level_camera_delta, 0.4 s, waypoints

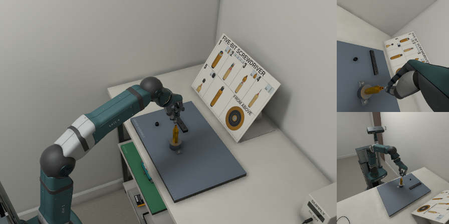R 39 897 960, 18 98 -11, 54 0 84, 0, tips 15 38 124, 16 54 126, 6 44 70. Camera 1068, 1 67 74, 100 -1 0

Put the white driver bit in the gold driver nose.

R500507501500499500500t500503499i501496499m500500501
